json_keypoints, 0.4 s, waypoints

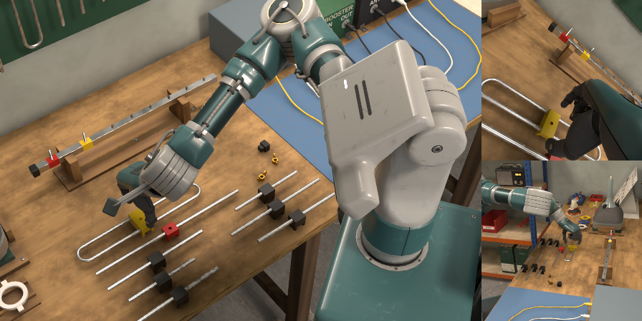R 504 -205 49, 0 0 -100, 84 -54 0, 37, tips 15 11 124, 15 83 126, 7 44 74, -10 40 66, -21 39 60. Base. Camera 71 468 1086, 21 -62 -76, -95 -32 0
{"arm": {"points": [503.5, -204.6, 168.9, 479.8, -189.2, 48.8, 528.2, -220.2, 49.0], "thumb": [15.2, 11.0, 124.0], "index": [14.5, 82.8, 125.6], "middle": [6.7, 44.0, 74.2], "ring": [-9.8, 39.8, 65.9], "little": [-21.2, 38.9, 59.8]}, "base": [0.0, 0.0, 0.000]}

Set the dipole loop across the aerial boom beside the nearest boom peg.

{"arm": {"points": [503.2, -204.1, 144.6, 479.7, -188.7, 24.5, 528.0, -219.6, 24.7], "thumb": [15.2, 11.5, 124.0], "index": [14.1, 82.8, 125.2], "middle": [6.6, 44.1, 73.7], "ring": [-9.8, 39.8, 65.8], "little": [-20.9, 38.8, 59.8]}}
